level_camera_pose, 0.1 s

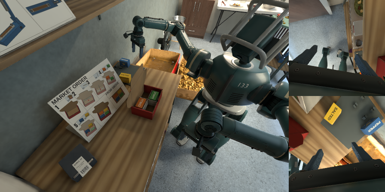R -56 537 913, -8 100 -6, -58 0 82, 84. L 207 584 240, 0 100 0, -70 0 71, 110. Base. Camera 752, 0 74 67, 100 1 0
R486634478492600494442500582084 L552646310500600500430500571110 B500500500

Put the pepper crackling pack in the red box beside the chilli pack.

R476639492493600494429499570084
